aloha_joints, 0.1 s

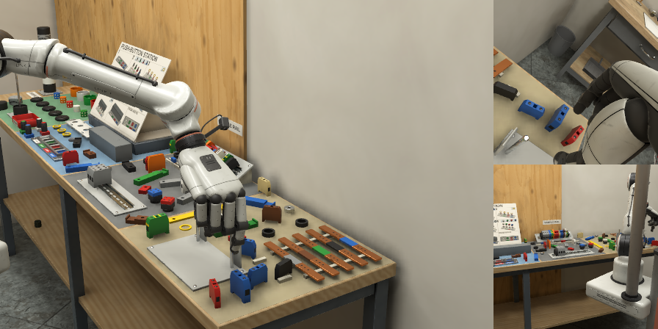R joints 63 28 81 -50 58 48, 315 -665 901, -1 2 -100, -31 -95 -1, 45, tips 21 20 177, 22 112 178, 9 62 106, -14 57 94, -30 55 84. Torso joints 379. Base. Camera -709 -1437 1532, 77 53 -34, 57 -82 0
[1.093, 0.491, 1.415, -0.865, 1.004, 0.830, 0.33, 0.021, 0.020, 0.177, 0.022, 0.112, 0.178, 0.009, 0.062, 0.106, -0.014, 0.057, 0.094, -0.030, 0.055, 0.084, 0.379, 0.000, 0.000, 0.000]

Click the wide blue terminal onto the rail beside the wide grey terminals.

[1.123, 0.607, 1.274, -0.886, 1.037, 0.855, 0.33, 0.021, 0.020, 0.177, 0.022, 0.112, 0.178, 0.009, 0.062, 0.106, -0.014, 0.057, 0.094, -0.030, 0.055, 0.084, 0.379, 0.000, 0.000, 0.000]
